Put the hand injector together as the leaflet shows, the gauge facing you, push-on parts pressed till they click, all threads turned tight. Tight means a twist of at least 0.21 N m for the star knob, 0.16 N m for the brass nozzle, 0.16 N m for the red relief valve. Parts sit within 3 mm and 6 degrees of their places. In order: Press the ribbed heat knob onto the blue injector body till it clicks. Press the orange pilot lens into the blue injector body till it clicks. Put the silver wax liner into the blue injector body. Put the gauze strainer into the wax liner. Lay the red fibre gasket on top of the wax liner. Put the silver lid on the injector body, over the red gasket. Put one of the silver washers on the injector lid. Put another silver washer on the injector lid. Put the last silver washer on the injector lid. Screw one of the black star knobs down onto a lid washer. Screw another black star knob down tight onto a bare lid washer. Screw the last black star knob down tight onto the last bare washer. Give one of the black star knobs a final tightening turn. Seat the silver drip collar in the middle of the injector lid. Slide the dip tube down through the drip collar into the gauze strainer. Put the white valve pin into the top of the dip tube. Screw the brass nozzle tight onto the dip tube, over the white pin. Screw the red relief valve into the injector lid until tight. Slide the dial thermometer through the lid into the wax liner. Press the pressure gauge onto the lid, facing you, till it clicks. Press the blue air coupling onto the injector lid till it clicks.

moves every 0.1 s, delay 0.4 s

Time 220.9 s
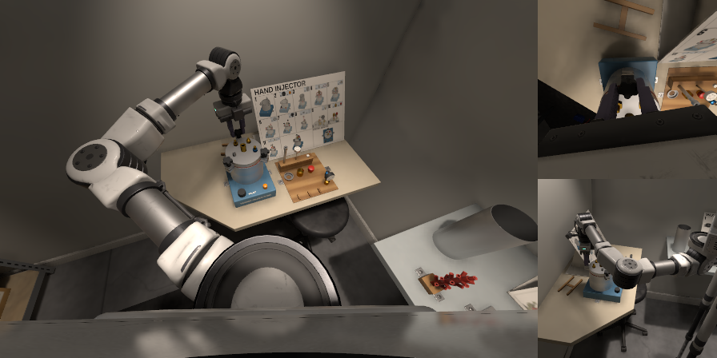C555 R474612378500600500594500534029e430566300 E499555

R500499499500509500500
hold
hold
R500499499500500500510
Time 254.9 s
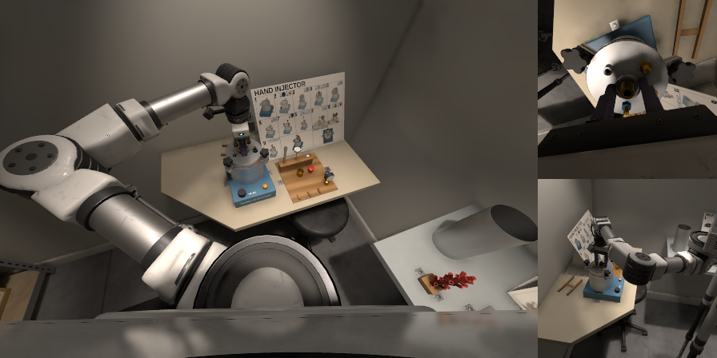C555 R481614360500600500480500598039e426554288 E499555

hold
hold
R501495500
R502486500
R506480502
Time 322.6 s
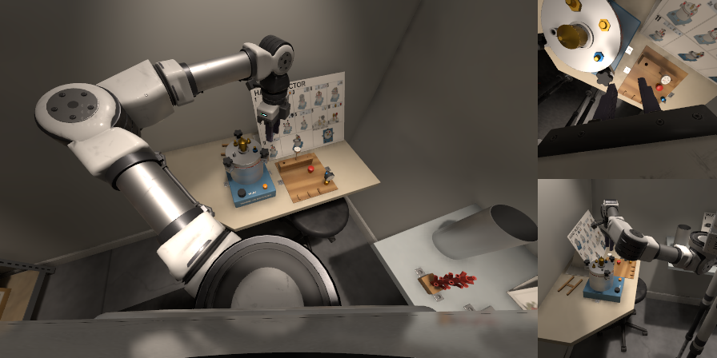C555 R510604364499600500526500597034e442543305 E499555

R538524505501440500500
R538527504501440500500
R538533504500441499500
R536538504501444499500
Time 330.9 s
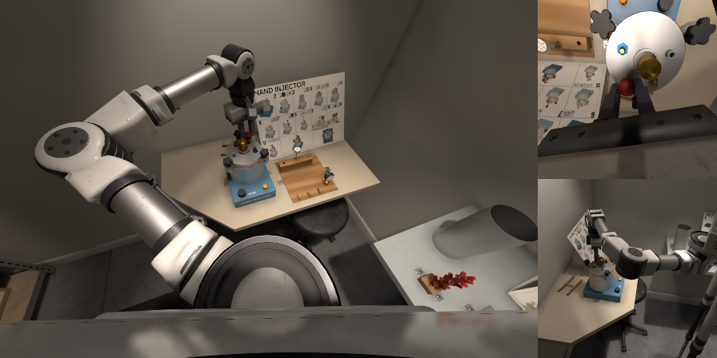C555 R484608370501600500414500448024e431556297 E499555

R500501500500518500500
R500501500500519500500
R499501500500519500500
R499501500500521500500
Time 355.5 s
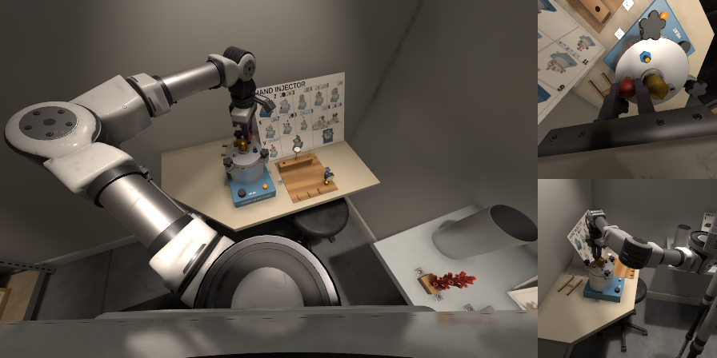C555 R485609370501600499454500411024e433548296 E499555

R500500502501540499500
R500500503501528500500
R500500503501522500500
R500500503501520499500
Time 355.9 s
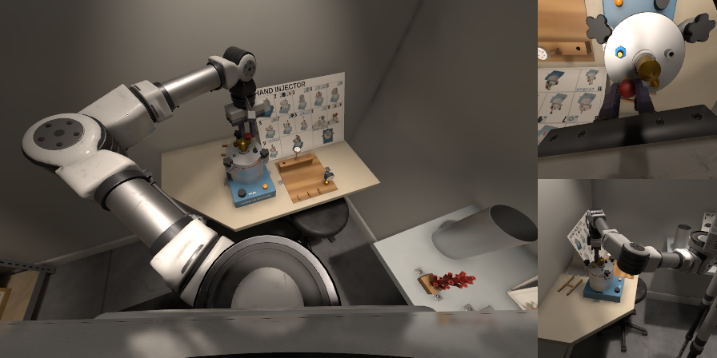C555 R485609369500600499407500464024e431554297 E499555

R501500503501520499500
R501500503501526500500
R501500503501540500500
R501500503501553499500
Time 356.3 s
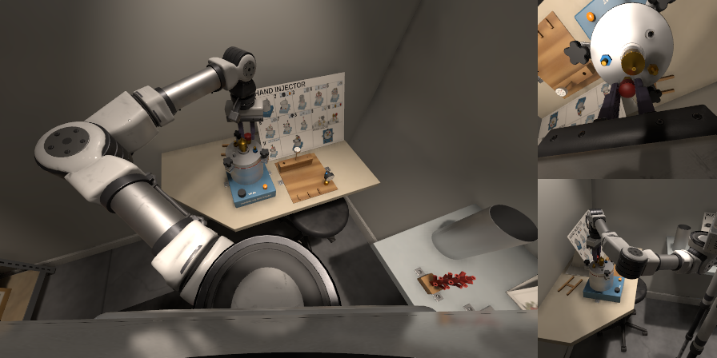C555 R484609369500600499400500506024e431556298 E499555

R501500503501559499500
R501500503501560499500
R501500503501560499500
R501500503501560499500
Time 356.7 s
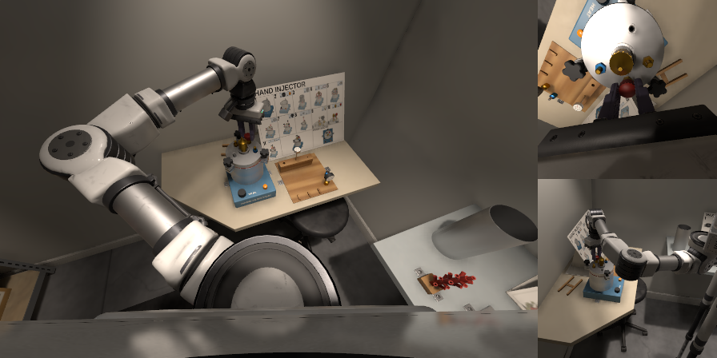C555 R484609369500600499411500546024e431558298 E499555

R502500502501560499500
R502499502501560499500
R502499502501560500500
R502499502500560500500
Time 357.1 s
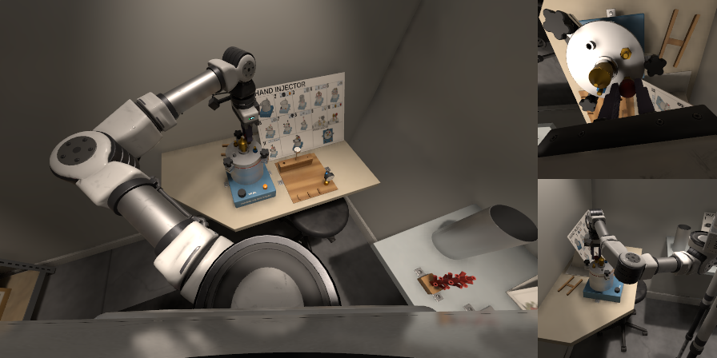C555 R484609370500600500473500596024e430562298 E499555

R502499501500560499500
R502500501500561499500e499497498
R502500501500561500500
R501500501501560500500
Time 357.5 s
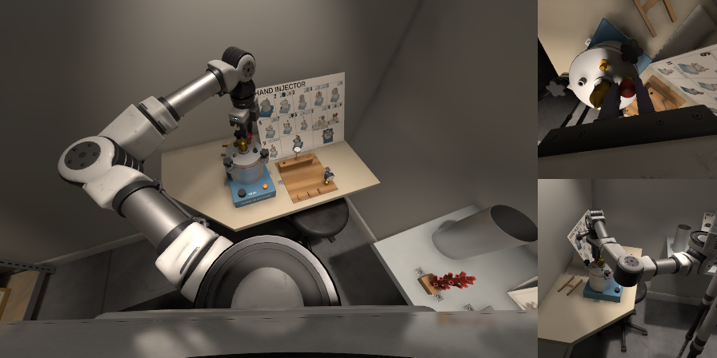C555 R484609370500600500561500579024e430565299 E499555

R501499501500560499500
R501499500500551500500
R501499500501530500500
hold
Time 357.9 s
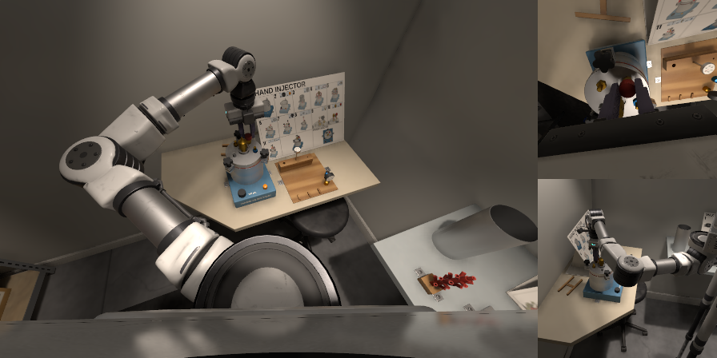C555 R484610370500600500600500507024e430565299 E499555

hold
hold
hold
R500499501500500499510
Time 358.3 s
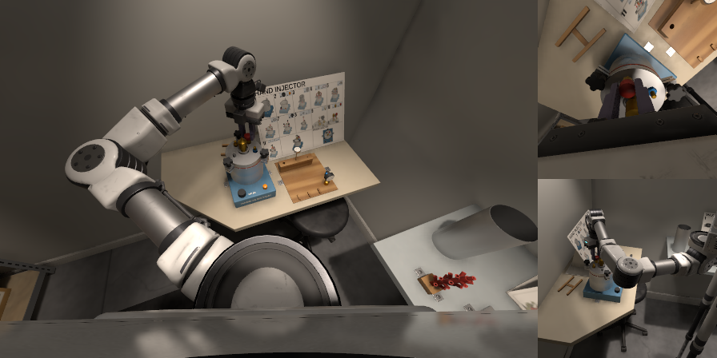C555 R485610370500600500592500461024e430566299 E499555

R500499501500500499506
hold
R500500500
hold
hold
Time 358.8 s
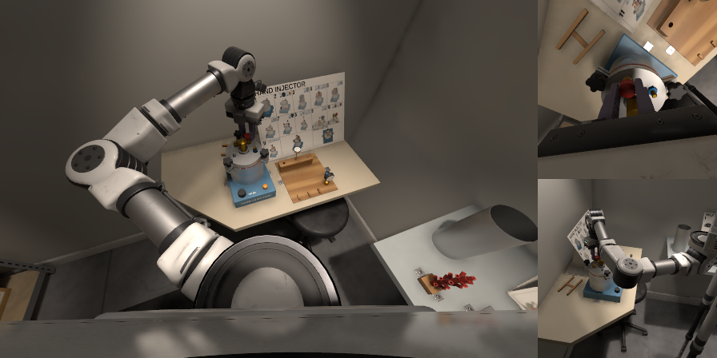C555 R485609370501600500592499461034e430566299 E499555

R500500500500491500500
R500500500500470500500
R500500500500451500500
R500500499500442500500
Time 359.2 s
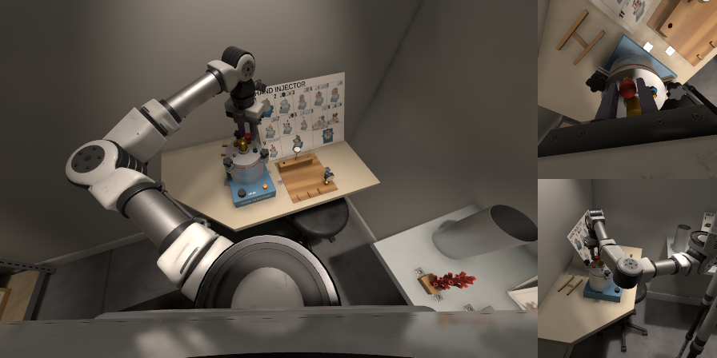C555 R485609370501600500592499461030e430566299 E499555

R500500499499441500500
R500500500499441500500
R500500500500441500500
R500500500500440500500
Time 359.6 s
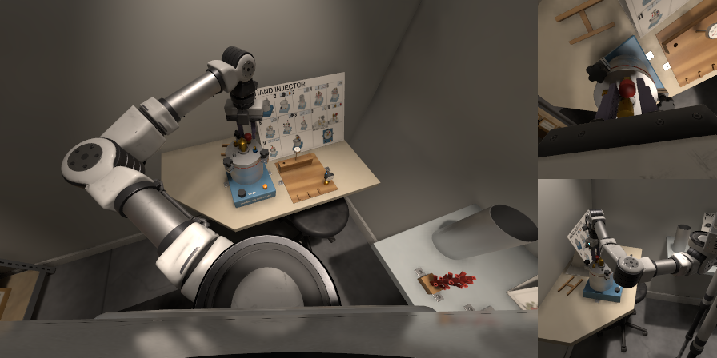C555 R485609370501600501596499527030e430564299 E499555

R500500500500440500500
R500500500500440500500
R500500500500441500500
R500500500500441499500
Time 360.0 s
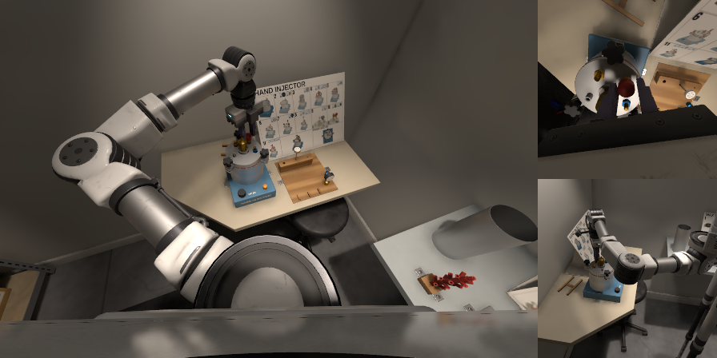C555 R485609370500600501554499584030e430560298 E499555

R500500500500441499500
R500500500500440500500
R500500499500440500500
R500500500500441500500
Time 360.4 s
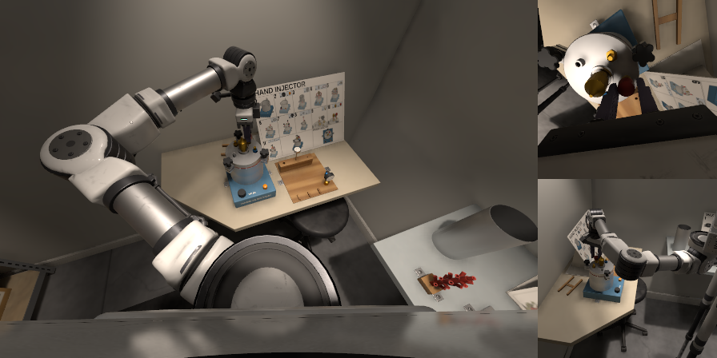C555 R485609370500600500475500597030e431556298 E499555

R500500499500441500500
R500500500500441500500
R500500500500440500500
R500500500500440500500e501495499
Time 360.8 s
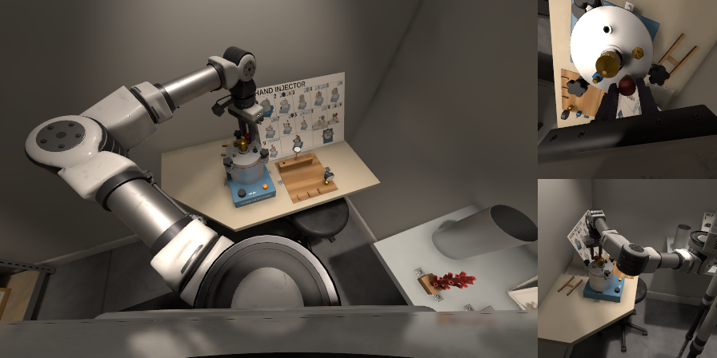C555 R484609370500600500407500537030e432551297 E499555

R500500500500441500500e499502500
R501500499500441500500
R500500500500440500500e500499499
R500499500500440500500e499503500
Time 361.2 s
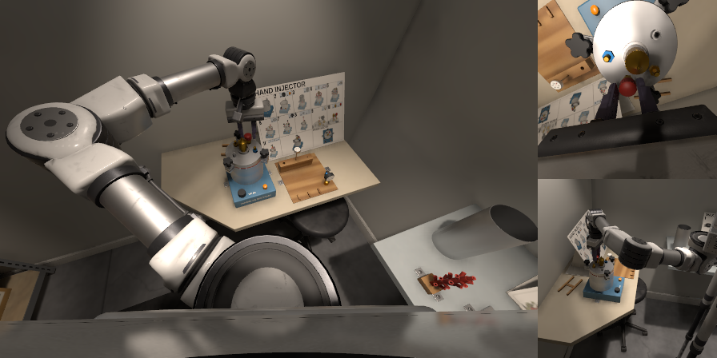C555 R485609370500600500410500456030e433546296 E499555

R500501500500449499500
R500500500500471500500
R500500500500490500500
hold
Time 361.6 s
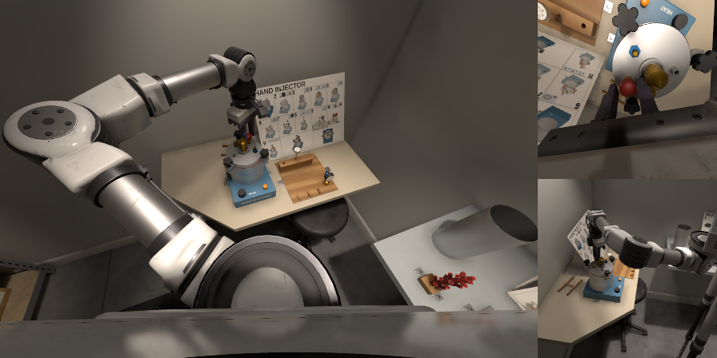C555 R485609370501600500462500407030e433546296 E499555

hold
R500500500499500500470
hold
hold
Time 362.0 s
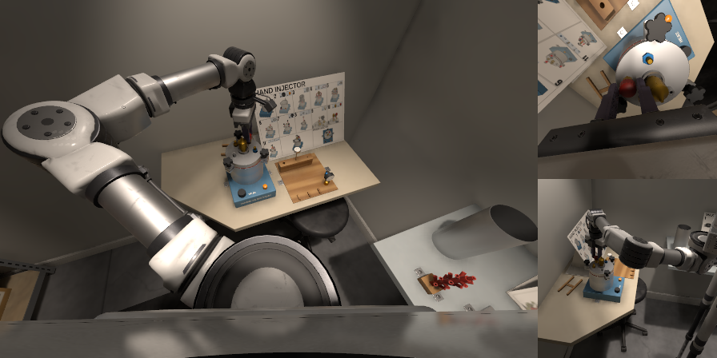C555 R485609370501600500487501401030e433545295 E499555

hold
hold
hold
R500500500501502500500
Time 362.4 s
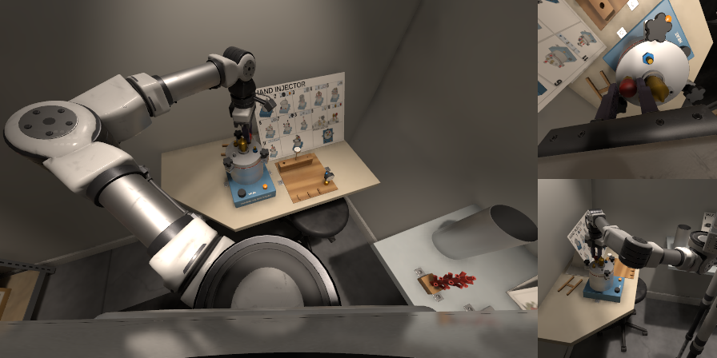C555 R485609370501600499488499401025e433545296 E499555

R500500500501519500500
R500500500501541500500
R500500501501555500500
R500500501500559500500
R499500501501559500500
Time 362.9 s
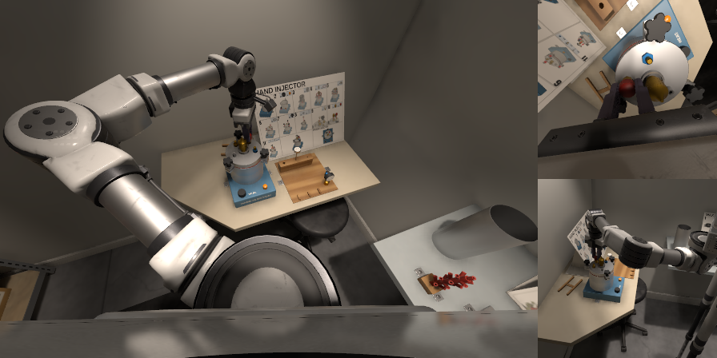C555 R485609370501600500479500402024e433546296 E499555

R500500501501559499500
R500500501501547500500
R500500502501532500500
R500500502500523499500
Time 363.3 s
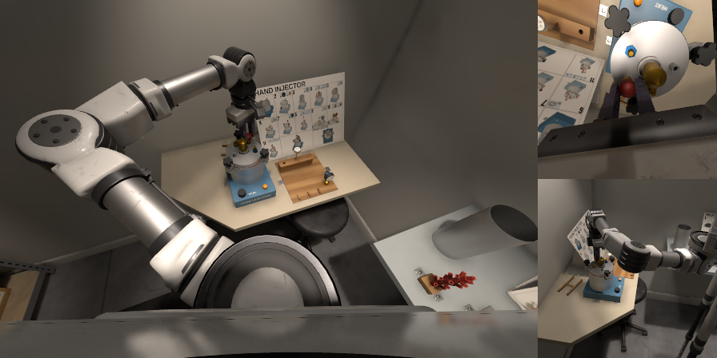C555 R485609369500600500416500446024e432551297 E499555

R500500502500520499500
R500500502501519500500
R500500502501519500500
R500500502501520499500
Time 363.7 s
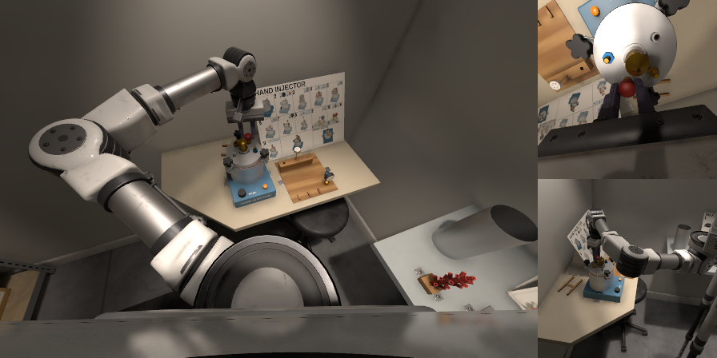C555 R484609369500600500400500492024e431554297 E499555

R500500502501520499500
R500500502501519500500
R501500502501519500500e499507501
R501500502501520500500
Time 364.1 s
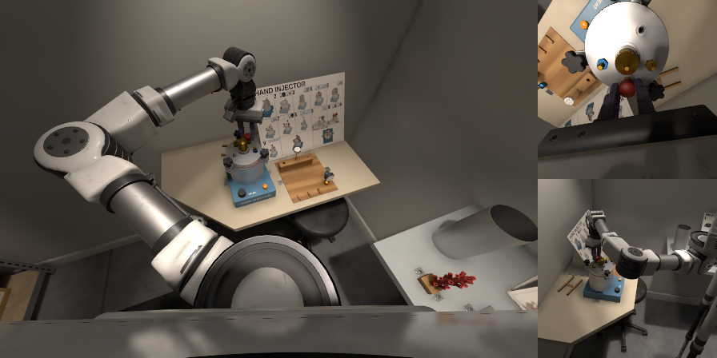C555 R484609369500600499402500520024e431556297 E499555

R501500502500521499500
R501500502501532499500
R501500502501546500500
R501500502501556500500
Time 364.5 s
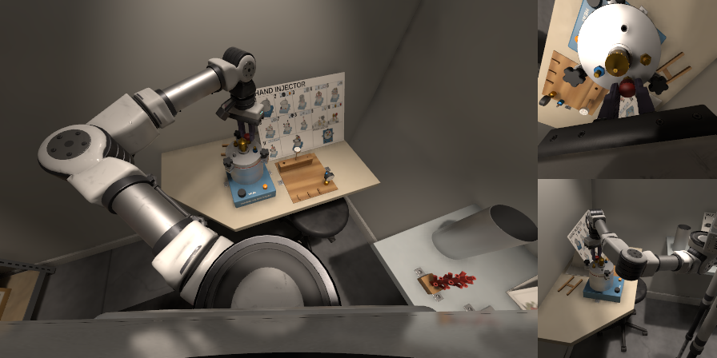C555 R484609369500600500411500546024e431558298 E499555

R501500502501559499500
R501500502501560499500
R501500502500560500500
R501500502501560500500
